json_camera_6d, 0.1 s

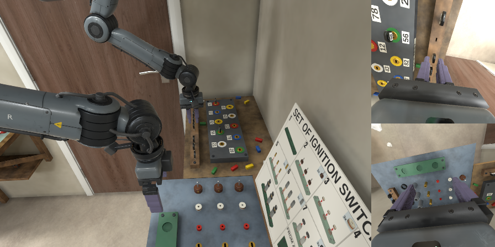R -66 163 580, 10 80 59, 2 -60 80, 94. L 34 -18 1028, 10 80 59, -99 7 8, 21. Base. Camera 652, -10 -80 -59
{"right": {"position": [-0.066, 0.163, 0.580], "rotation": [-0.995, 0.068, 0.076, 0.020, -0.597, 0.802], "gripper": 0.094}, "left": {"position": [0.034, -0.018, 1.028], "rotation": [-0.019, 0.596, -0.803, -0.995, 0.070, 0.076], "gripper": 0.021}, "base": [0.000, 0.000, 0.000]}

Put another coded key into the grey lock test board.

{"right": {"position": [-0.066, 0.163, 0.580], "rotation": [-0.995, 0.069, 0.076, 0.020, -0.597, 0.802], "gripper": 0.094}, "left": {"position": [0.036, -0.003, 1.038], "rotation": [-0.020, 0.596, -0.803, -0.995, 0.070, 0.076], "gripper": 0.021}, "base": [0.000, 0.000, 0.000]}
